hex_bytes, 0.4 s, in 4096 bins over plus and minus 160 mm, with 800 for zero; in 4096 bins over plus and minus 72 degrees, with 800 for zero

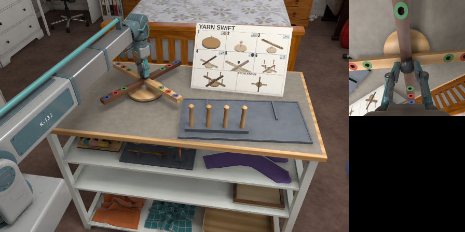R -167 667 1160, 0 100 0, -66 0 75, 34. Base. Camera 778, -2 62 78, 100 4 0

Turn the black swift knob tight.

800806802802807D31FFF800800800
